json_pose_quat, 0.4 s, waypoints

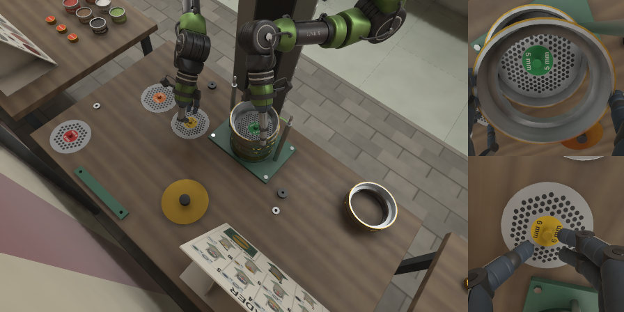R 297 -150 53, 0 0 -100, -100 1 0, 25, tips 0 -22 145, 12 20 147, -12 20 147. L 314 72 169, 1 0 -100, 82 58 0, 126, tips 0 77 145, 12 -76 145, -12 -76 145. Base. Camera 788 147 851, -45 -12 -89, -35 93 6
{"right": {"position": [0.297, -0.150, 0.053], "rotation": [0.000, 0.705, -0.710, 0.001], "gripper": 0.025, "thumb": [0.000, -0.022, 0.145], "index": [0.012, 0.020, 0.147], "middle": [-0.012, 0.020, 0.147]}, "left": {"position": [0.314, 0.072, 0.169], "rotation": [0.002, 0.459, 0.888, 0.002], "gripper": 0.126, "thumb": [0.000, 0.077, 0.145], "index": [0.012, -0.076, 0.145], "middle": [-0.012, -0.076, 0.145]}, "base": [0.000, 0.000, 0.000]}

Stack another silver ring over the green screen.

{"right": {"thumb": [0.000, -0.022, 0.146]}, "left": {"position": [0.295, 0.076, 0.161], "rotation": [0.003, 0.463, 0.887, 0.002], "gripper": 0.100, "thumb": [0.000, 0.057, 0.151], "index": [0.012, -0.060, 0.151], "middle": [-0.012, -0.060, 0.151]}}
